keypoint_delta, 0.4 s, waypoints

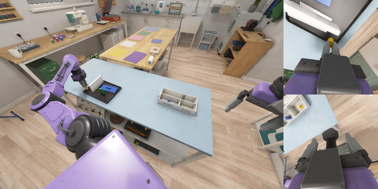R 368 301 164, 0 100 0, 71 0 -70, 94. L -470 529 578, 0 100 0, -11 0 -99, 11. Base. Head 45 48. Camera 601, 0 75 67, 100 0 0

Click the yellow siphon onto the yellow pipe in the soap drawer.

R501500499 L553428515502500511499500489 B500500500
